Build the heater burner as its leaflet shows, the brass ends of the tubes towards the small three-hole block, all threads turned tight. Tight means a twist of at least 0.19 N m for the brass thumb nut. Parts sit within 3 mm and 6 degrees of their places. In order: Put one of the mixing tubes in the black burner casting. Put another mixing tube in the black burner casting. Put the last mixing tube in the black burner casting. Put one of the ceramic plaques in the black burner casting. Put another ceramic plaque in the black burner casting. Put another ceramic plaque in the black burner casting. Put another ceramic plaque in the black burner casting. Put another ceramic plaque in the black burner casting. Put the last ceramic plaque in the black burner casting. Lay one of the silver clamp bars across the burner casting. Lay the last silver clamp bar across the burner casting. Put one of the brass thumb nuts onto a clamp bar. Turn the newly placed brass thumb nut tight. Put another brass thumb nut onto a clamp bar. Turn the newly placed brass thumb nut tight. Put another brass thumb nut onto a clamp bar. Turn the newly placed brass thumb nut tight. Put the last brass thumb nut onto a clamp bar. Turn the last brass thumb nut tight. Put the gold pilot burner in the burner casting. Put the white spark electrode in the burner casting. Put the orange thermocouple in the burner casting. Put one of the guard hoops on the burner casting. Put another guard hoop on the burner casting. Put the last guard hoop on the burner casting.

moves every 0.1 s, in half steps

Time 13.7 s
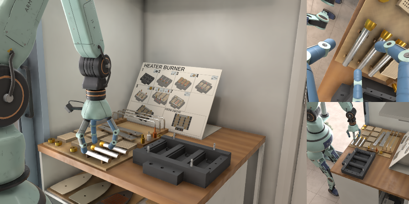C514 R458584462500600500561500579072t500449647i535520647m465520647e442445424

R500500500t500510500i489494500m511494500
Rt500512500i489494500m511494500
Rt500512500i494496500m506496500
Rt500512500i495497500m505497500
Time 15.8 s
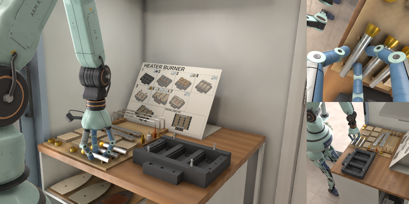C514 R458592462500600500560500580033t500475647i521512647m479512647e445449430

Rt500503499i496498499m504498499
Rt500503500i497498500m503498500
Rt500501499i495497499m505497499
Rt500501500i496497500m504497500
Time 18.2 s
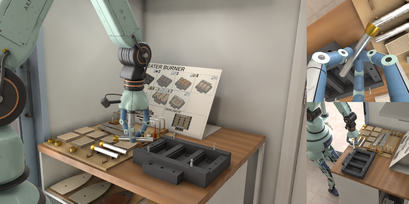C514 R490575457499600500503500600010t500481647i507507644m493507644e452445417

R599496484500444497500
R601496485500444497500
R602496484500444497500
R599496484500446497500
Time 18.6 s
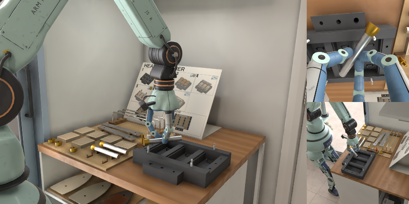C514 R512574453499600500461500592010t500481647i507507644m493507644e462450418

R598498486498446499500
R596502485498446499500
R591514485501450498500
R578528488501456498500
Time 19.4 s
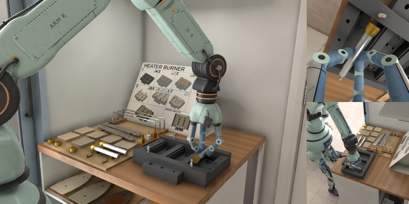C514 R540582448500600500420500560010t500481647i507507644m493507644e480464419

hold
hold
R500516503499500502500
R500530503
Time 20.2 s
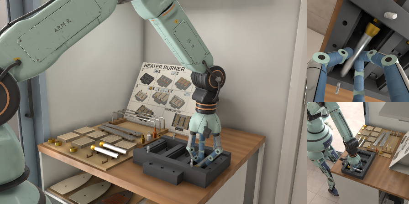C514 R540590449499600499420500560010t500481647i507507644m493507644e483468421

Rt500496500i513504503m487504503
Rt500495500i513505503m487505503
Ri508504502m492504502
hold
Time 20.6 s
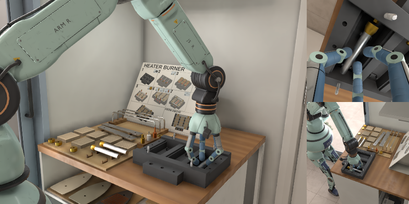C514 R540590449499600499420500560026t500479646i518510646m482510646e483468421

Rt500496501i503503501m497503501
hold
Rt500495502
Ri503503501m497504501
Rt500494502i503504501
hold
R499498502t500493502
R492476504500504500500i503505501m497505501
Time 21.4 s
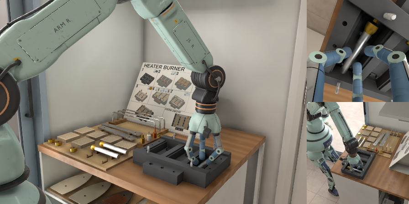C514 R540589449499600499420500560030t500477646i521511646m479511646e483468421

R481452505500510500500t500492502i503505501m496505501
R454446512500526500500t500498501m498503501
R428454520500542500500t500502499i500499500m500499500
R412470524500554500500t500504499i499498500
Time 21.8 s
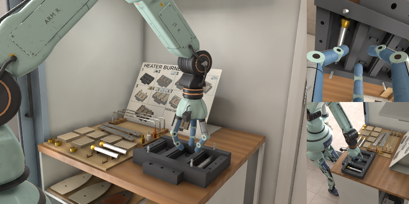C514 R528579452500600500436500577038t500473647i523514647m477514647e474459420

R402484527499560502500
R399490527499560502500m501499500
R399492527500560500500
R399494527500560500500
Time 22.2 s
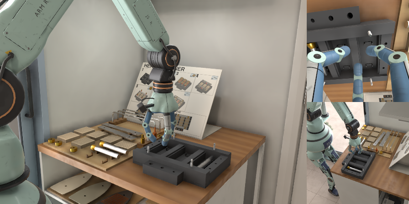C514 R506577458500600499476501597034t500475647i522513647m478513647e462451421

R398494529502562501500
R398494529502562501500
R400494526500560503500
R399496527500560503500
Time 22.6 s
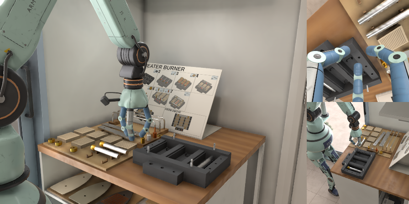C514 R484575464500600500522500597034t500475647i522513647m478513647e451446421

R402500527502560501500
R409512525502556501500
R419526522500548503500
R448540515500532503500
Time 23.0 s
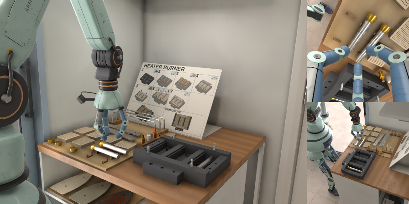C514 R466579470501600500557500582034t500475647i522513647m478513647e444445423

R477544507502516501500
R492528504
hold
R500500500500500500500
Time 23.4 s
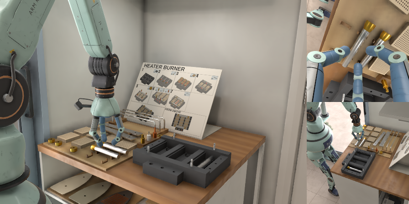C514 R464584470500600500561500580034t500475647i522513647m478513647e444448428

hold
hold
R500516500
R500532500
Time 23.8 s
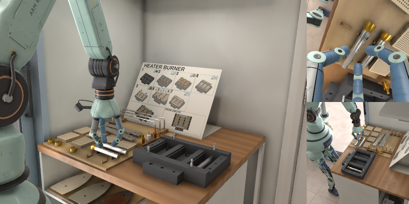C514 R464586470500600500561500580034t500475647i522513647m478513647e445448429

R500538500
R502532501
R501520498
hold
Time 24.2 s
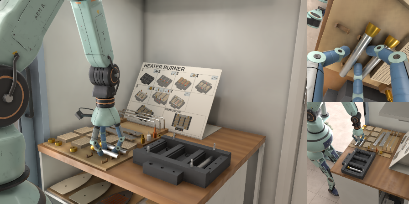C514 R464592470500600500561500580034t500475647i522513647m478513647e447452434

hold
Rt500507500i494496500m506496500
Rt500504499i497498499m503498499
Rt500505498i493496497m507496497
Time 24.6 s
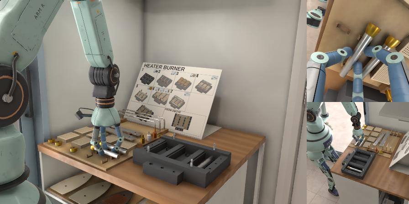C514 R464592470500600500561500580026t500480646i518511647m482511647e447452433

Rt500505500i495497500m505497500
Rt500504500
Rt500498501
Rt500500499
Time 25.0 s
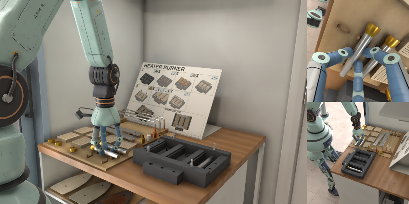C514 R464592470500600500561500580021t500480647i515509647m485509647e447452433

Rt500505498i495496497m505496497
Rt500510497i492495495m508494495
Rt500511496i490493494m510493494
hold
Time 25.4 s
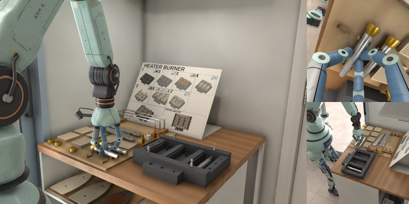C514 R464592470500600500561500580012t500481647i509508644m491508645e447452433

Rt500510496
hold
hold
R506476499499496502500
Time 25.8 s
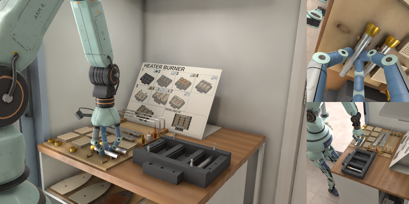C514 R464591470500600500560500580010t500481647i507507644m493507644e447452433

R517452498499488502500
R541442494500470500500
R566448491500452500500
R584464487500438500500
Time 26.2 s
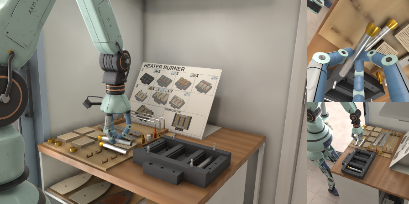C514 R475580468500600500537500593010t500481647i507507644m493507644e447447426

R592476486500432500500
R594484485498430499500
R595486486500428497500
R596488485501426498500
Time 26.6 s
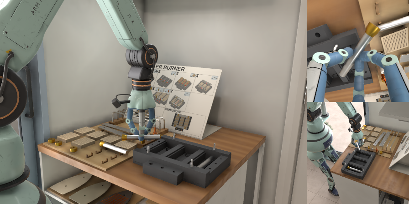C514 R495576465500600500484500599010t500481647i507507644m493507644e454448423

R594490485500428500500
R594490485498430499500
R592494486500432497500
R588506486500434497500
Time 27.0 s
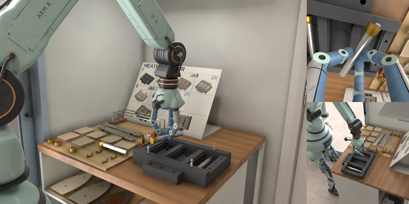C514 R516575462499600500437500578010t500481647i507507644m493507644e464453422

R577522487500442497500
R552536493498460499500
R525540497500480500500
R508526499
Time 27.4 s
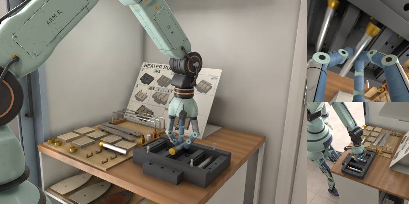C514 R525582460499600500420499560010t500481647i507507644m493507644e472460424

R500510500501498498500
hold
hold
R499514502498500499500
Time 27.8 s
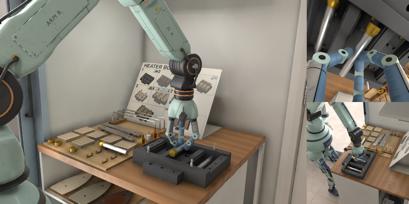C514 R525583460500600500419500559010t500481647i507507644m493507644e473460424

R499530502
R500536500
R500532500
R500518500t500507497i501497499m500497499
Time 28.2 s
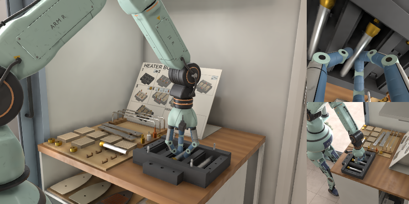C514 R525590460500600499419500559010t500481647i507507644m493507644e475464427

Rt500500498i508501501m492501501
Rt500496500i512504503m488504503
Rt500495500i513504503m487504503
Ri508504502
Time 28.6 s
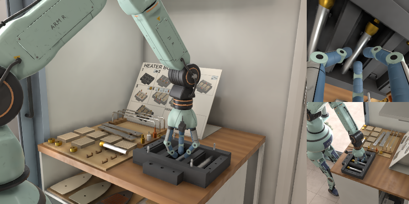C514 R525590460500600499419500559025t500479646i518510646m482510646e475464427

Rm496502501
hold
Rt500496501m498502501
Ri502502501m498503501
hold
Rt500495501i502503501
Rm498504501
R498498499t500494502
R493478502500496500500m497504501
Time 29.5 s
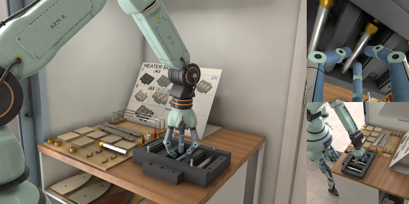C514 R525589460500600499419500559031t500477646i520511647m480511647e475464427

R483458505500488500500t500491502i504505501m495506500
R459452513500472500500t500496500i503503500m496504500
R434456522500454500500t500500499i502500500m499500500
R418474527500442500500t500503499m501498500
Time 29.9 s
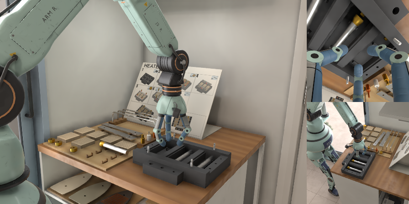C514 R514579464501600499407501536040t500471647i523514647m476515647e467457425

R409488528502436501500i499499500
R407498531502434501500
R407500531500432500500
R405500529500432500500
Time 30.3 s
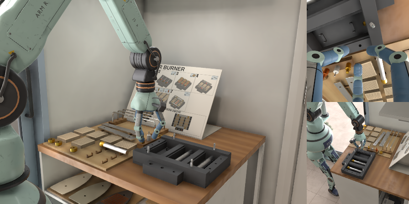C514 R494579470501600500401501486037t500473647i523513647m477513647e457451426

R405500529499434502500
R405500529500434503500
R408502529502434501500
R412506527502438501500
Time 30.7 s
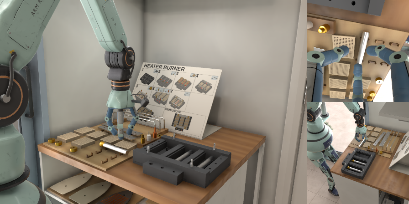C514 R474579477501600501420501440037t500473647i522513647m477513647e448449428

R420512526500444500500
R444522519500460500500
R463526511500474503500
R483518505500488503500
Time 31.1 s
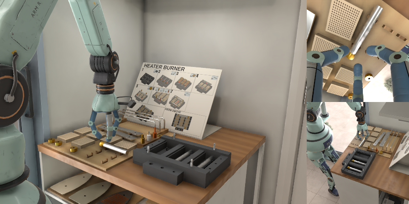C514 R462584480501600500439500421037t500473647i522513647m477513647e444450432

hold
R500500500
hold
R500502500500500500500
R500516500
